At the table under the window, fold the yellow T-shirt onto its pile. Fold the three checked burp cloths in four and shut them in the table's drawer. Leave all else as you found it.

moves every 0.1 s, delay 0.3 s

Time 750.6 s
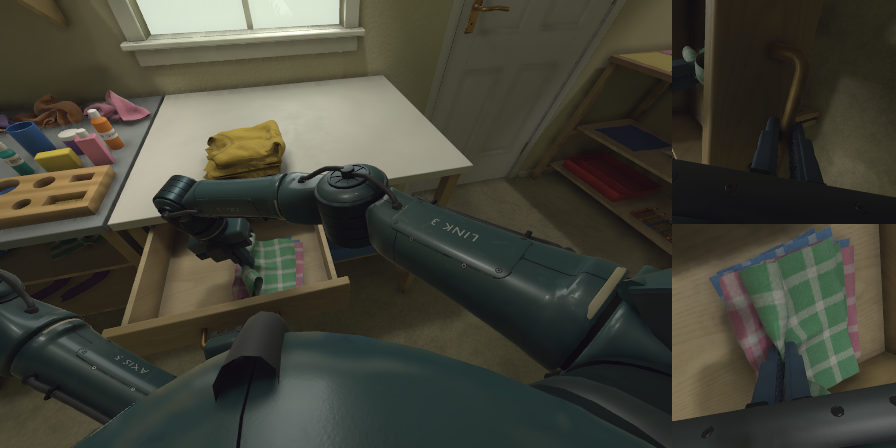C549 R448626328527596502596473511005e504556304 L454629290483570569516571431011e396567276 E486548

hold
hold
hold
hold
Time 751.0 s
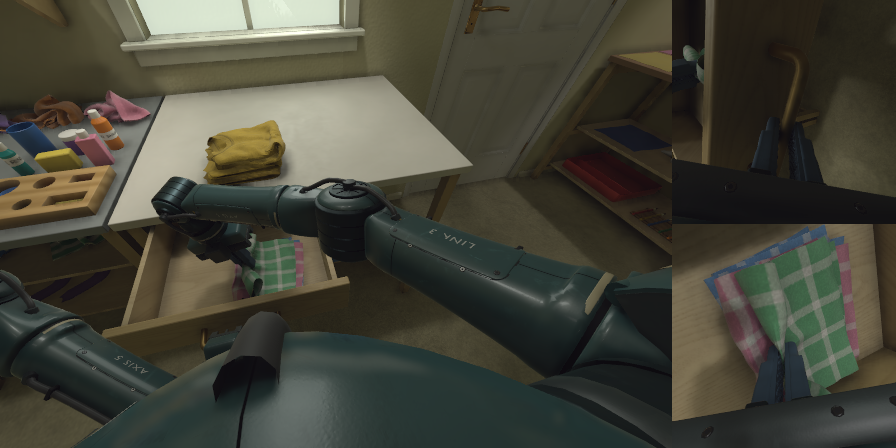C549 R449626328529596502595471509005e503561302 L454629290483570569516571431011e396567276 E486548

R493498497500502506527
R487496493499503511500
R484496490499502513500
R484498489499500512500
R484499489499498511500
R485499489499497511500
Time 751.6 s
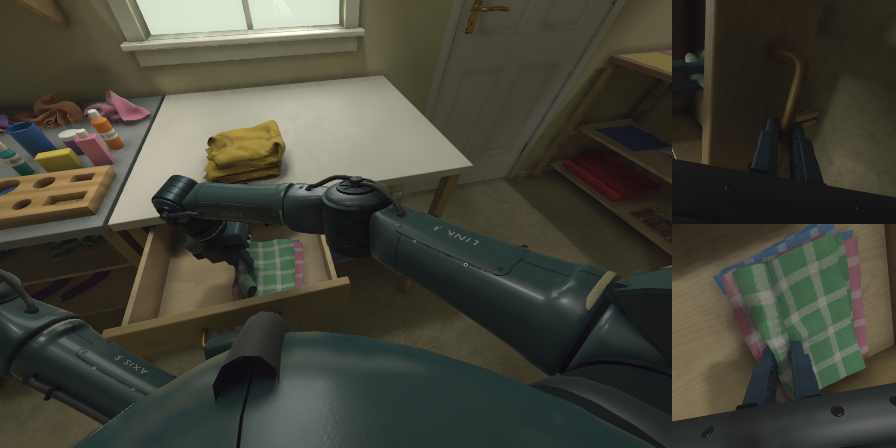C549 R446625326521598502597478507020e506561304 L454629290483570569516571431011e396567276 E486548

R485501488498497512500
R486502489498496512500
R491501493499497508500
hold
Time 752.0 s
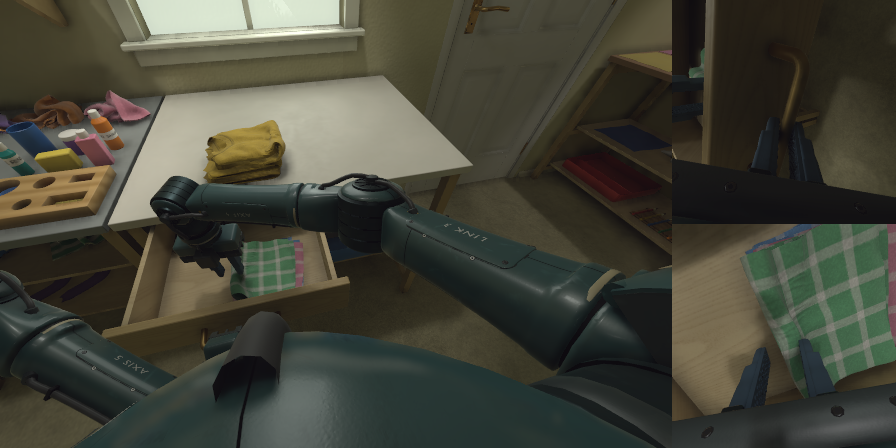C549 R439625322505600501599495509032e511563307 L454629290483571569516571431011e396567276 E486548

hold
R500500500
R500499500
R499492500
